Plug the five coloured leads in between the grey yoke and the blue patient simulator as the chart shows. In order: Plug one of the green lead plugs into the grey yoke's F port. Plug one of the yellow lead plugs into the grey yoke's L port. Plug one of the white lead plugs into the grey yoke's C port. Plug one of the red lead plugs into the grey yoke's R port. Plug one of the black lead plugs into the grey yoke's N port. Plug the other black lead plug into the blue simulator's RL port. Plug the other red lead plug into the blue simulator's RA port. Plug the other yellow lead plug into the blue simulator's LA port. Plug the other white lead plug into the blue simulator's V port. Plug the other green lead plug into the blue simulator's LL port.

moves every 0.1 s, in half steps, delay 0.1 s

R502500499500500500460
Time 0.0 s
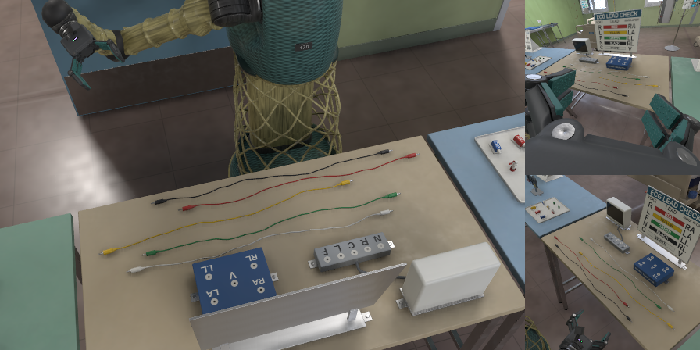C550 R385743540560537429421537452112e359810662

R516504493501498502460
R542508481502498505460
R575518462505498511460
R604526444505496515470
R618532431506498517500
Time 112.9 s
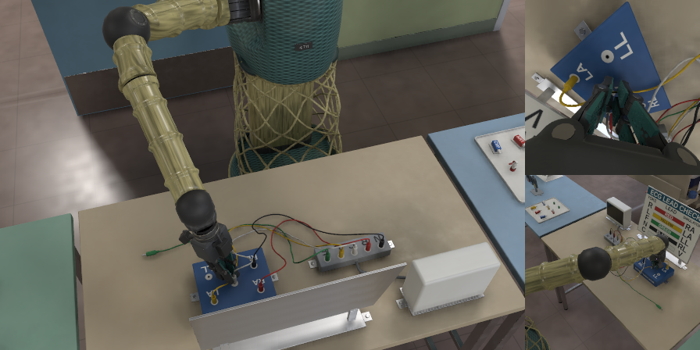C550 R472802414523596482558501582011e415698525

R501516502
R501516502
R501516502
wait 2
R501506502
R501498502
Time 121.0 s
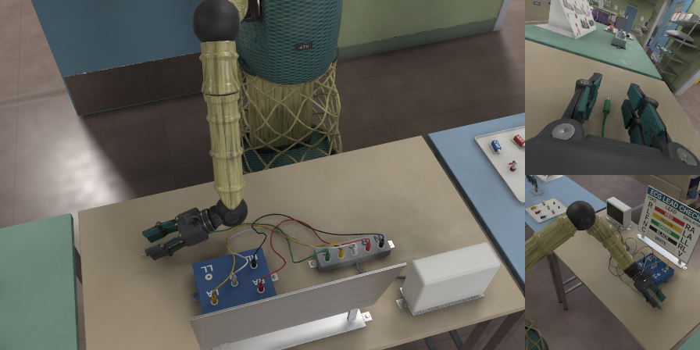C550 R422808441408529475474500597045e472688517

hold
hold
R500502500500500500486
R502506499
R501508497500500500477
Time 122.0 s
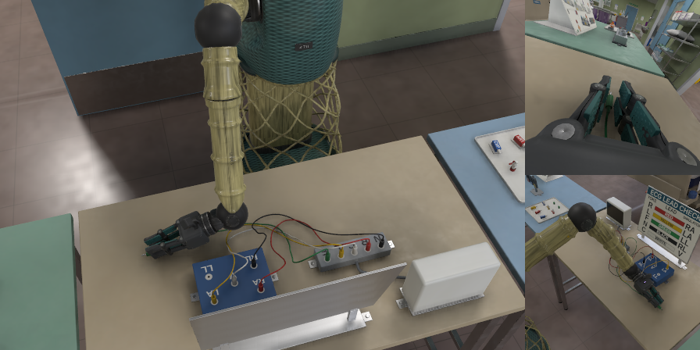C550 R422812440408529475474500597018e473691515

R500510500
R503510501
R501500502
hold
hold
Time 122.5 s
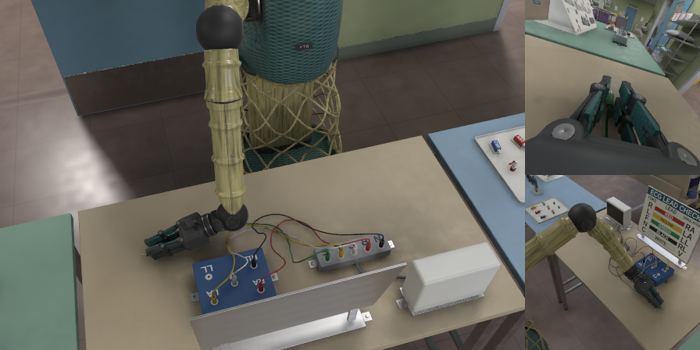C550 R422813440407529475474500597018e473691515

hold
hold
hold
R502500499500500500482
R502502499
hold
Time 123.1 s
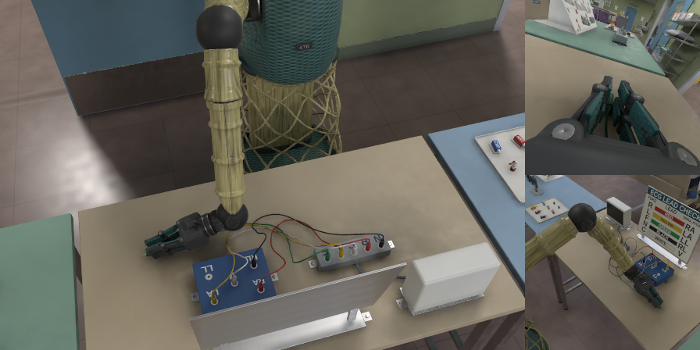C550 R422813440407529475474500597011e474692515

hold
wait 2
R502480499
R505456498500502496500
R515430493498508481500e460436533
R521418488493514466500e428422546
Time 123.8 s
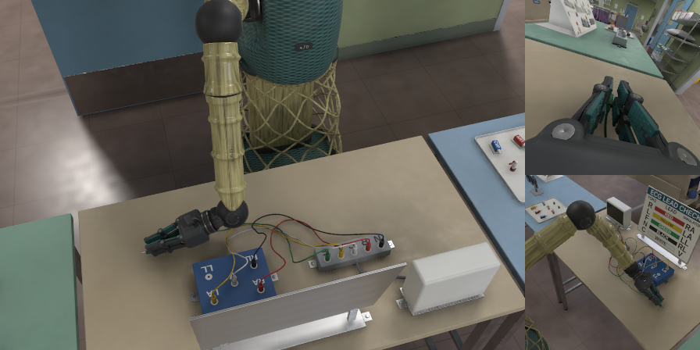C550 R424805439409534477476502597011e471684519

R523420483493518455500e414428548
R526434480492520453500e412448542
R529444478492520453500e410462539
R528450479494520452500
R526456480494520452500
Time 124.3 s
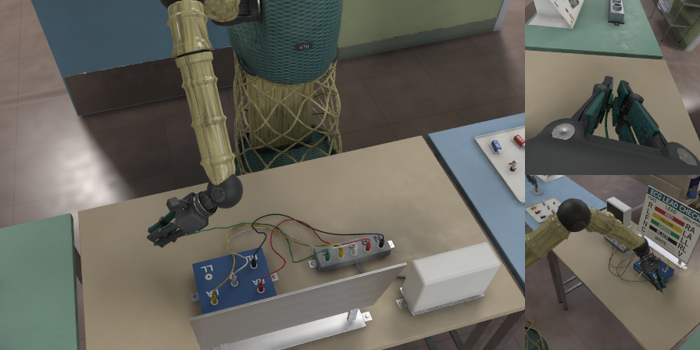C550 R431787434427567488498515599011e448671530

R526462480491520451500
R528468479491520451500
R528474481494520452500e418516517
R528480481494522452500e419522515
R528484481491522451500e423526513
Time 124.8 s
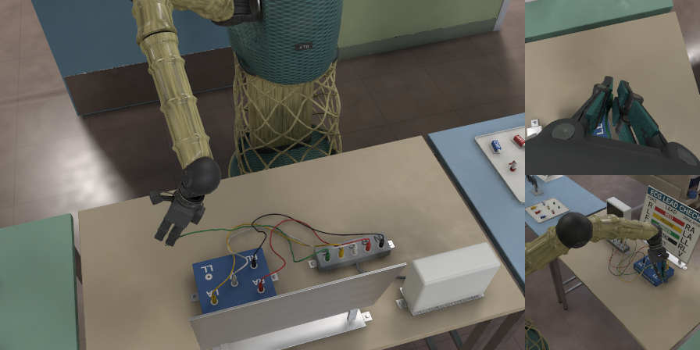C550 R438779429461592494524517596011e428672535

R531488481491520451500e424530512
R532494483491520451500
R535502480491520451500
R537512479492520453500
R540528477494520452500
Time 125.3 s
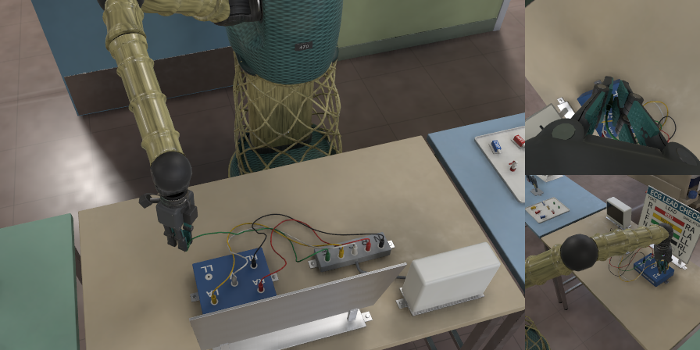C550 R447779423501599489548509587011e411681538

R541542479492520453500
R536556482494514468500
R529562487497506484500
R518554492
R510540498e498524490
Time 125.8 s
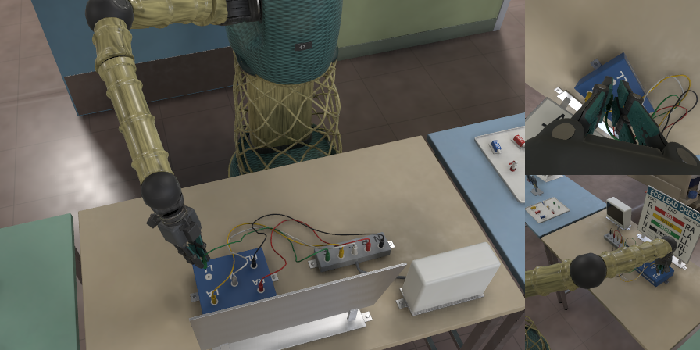C550 R455793419523596485557499582011e405693534

R501520502
R499508503
hold
hold
hold
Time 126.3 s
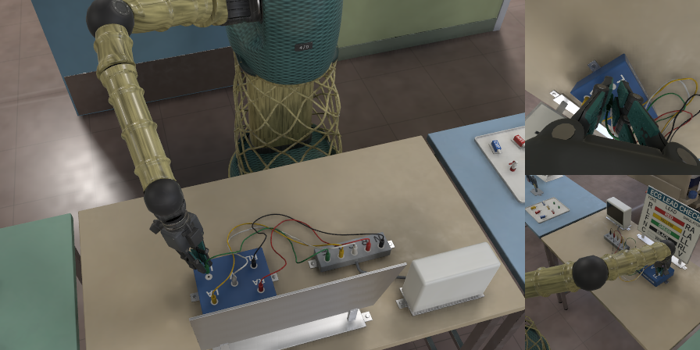C550 R455796419524596484557500582011e404695533

hold
R501506502
R503510501501500497500
R503512501
R502512499
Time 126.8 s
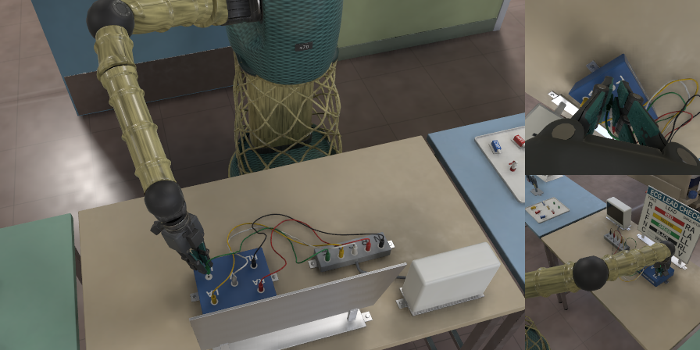C550 R456798419525596485557498582011e404697533

R502512499
R503512501
R501512502
R501512502
R501512502
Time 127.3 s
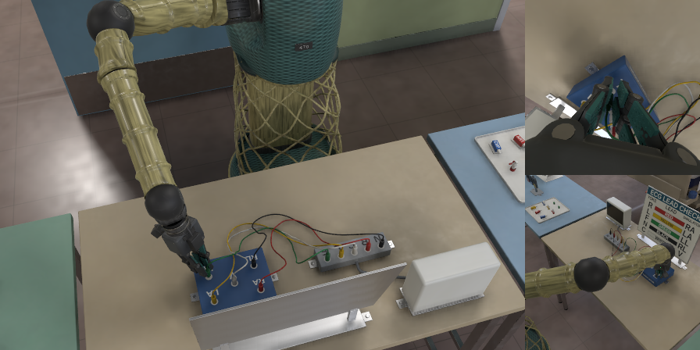C550 R456800419525595484557499582011e404698532

R501510502501500502500
hold
hold
R501510502
R501516502
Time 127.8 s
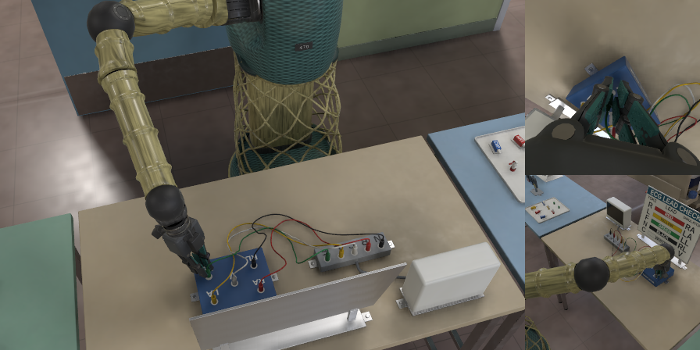C550 R456801419525596484557499582011e404698532

R501520502
R501522502
R501522502
R501520502
hold
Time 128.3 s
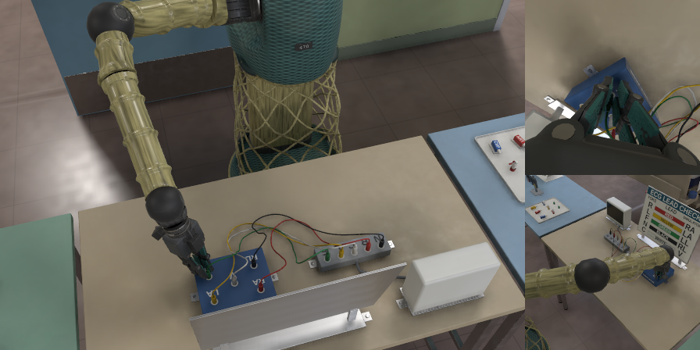C550 R456803419525595483557499582011e404699532

hold
R503518501
hold
R503520501
R501518502
R501508502
R501498502
R503496501
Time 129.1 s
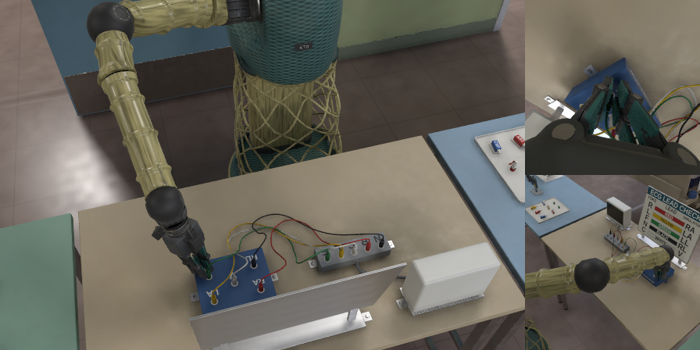C550 R456803419525596484557499582011e404698532

hold
hold
R503498501500500500511
hold
R501500502
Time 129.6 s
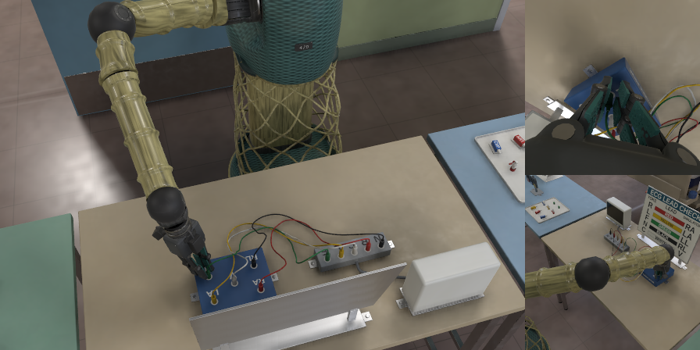C550 R456802419524596484557499582022e405698531

hold
hold
hold
hold
R496476506
R492448512499502498500
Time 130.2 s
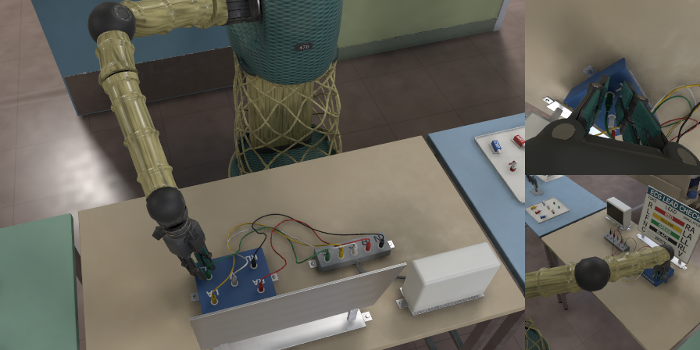C550 R456802419524596485557499582022e404697532

R490414526495508494500e464458547
R492394541490516492506e444450569
R500396553485524487500e431454586
R507412558483530481533
R513430558483528481500
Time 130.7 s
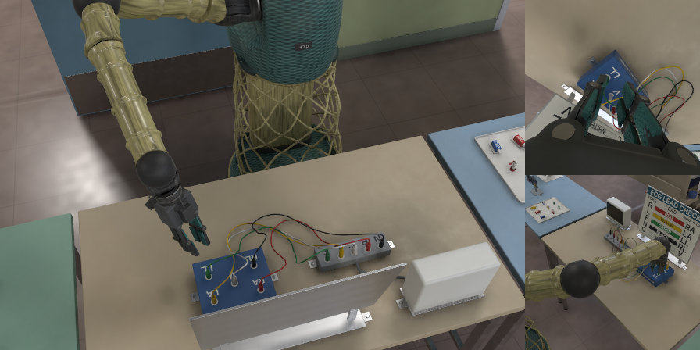C550 R454779429529591472569501573032e390685552

R517444556487522486500
R517462547491516491500
R512476532495510494500
R506490517
hold
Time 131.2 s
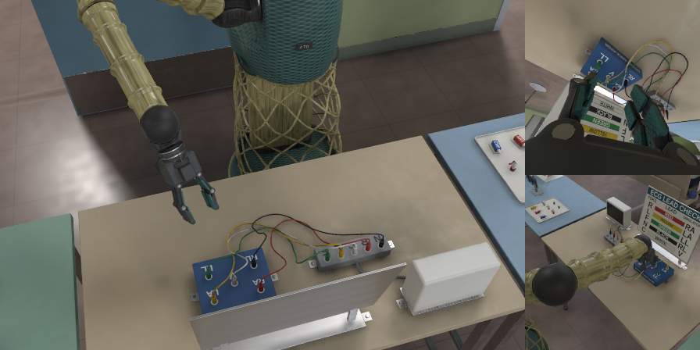C550 R457767440532584457580500560056e386675565

hold
hold
hold
hold
hold
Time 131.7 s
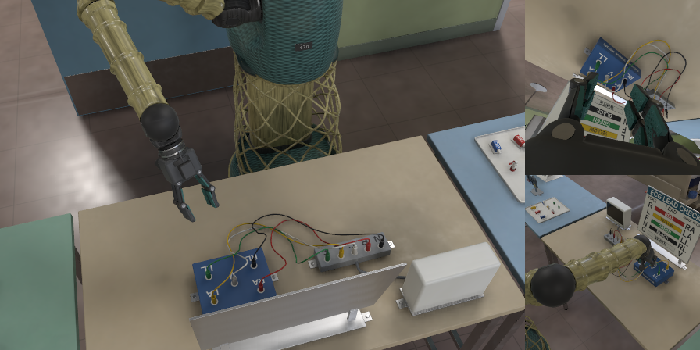C550 R457767441532585458580500561056e386675565

hold
hold
hold
hold
hold
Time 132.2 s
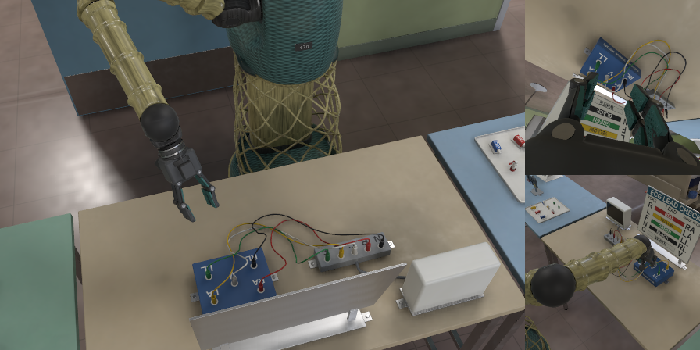C550 R457767441532585458580500561056e386675565

done
